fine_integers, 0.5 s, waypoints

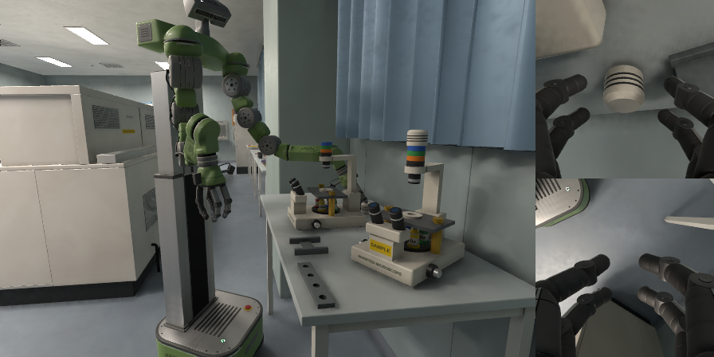R 317 -400 947, 7 5 -100, 93 -36 5, 26, tips 19 -21 147, 18 21 147, -18 21 147, -18 -21 146. L 686 253 863, 50 13 -86, -24 97 0, 72, tips 19 44 146, 18 -44 146, -18 -44 146, -18 43 147. Base. Camera 777 -1090 1195, -38 91 -17, 92 38 -2
31733,-39992,94690,25920,17702,1311,2645,1860,-2114,14663,1842,2132,14654,-1842,2088,14675,-1842,-2115,14646,68561,25315,86337,-3116,25817,925,7162,1889,4405,14645,1842,-4358,14631,-1842,-4413,14612,-1842,4346,14673,0,0,0

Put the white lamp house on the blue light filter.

25371,-48720,91779,27793,14779,73,2636,1871,-2143,14656,1842,2131,14628,-1842,2138,14666,-1842,-2129,14636,68598,25455,86352,-3087,25777,920,7164,1887,4420,14645,1842,-4390,14632,-1842,-4445,14613,-1842,4363,14671,-1,-8,0
